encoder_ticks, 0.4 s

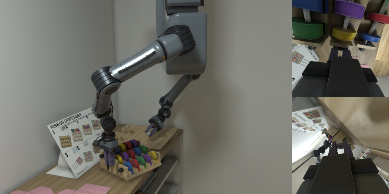R joints -47 36 9 83 -50 35 107, 163 -336 85, 54 72 -42, -62 1 -78, 24. L joints 66 14 -118 85 -54 -20 24, 373 68 70, 0 0 -100, -70 72 -1, 19. Torso joints 762. Base. Camera 205 1434 677, -2 -98 -20, -100 2 -3
1517,2462,2152,2998,1483,2450,3267,24,2804,2212,709,3013,1432,1821,2320,19,762,0,0,2048

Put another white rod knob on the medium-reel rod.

1538,2360,2052,2947,1502,2585,3217,0,2802,2212,708,3011,1433,1821,2318,0,762,0,0,2048
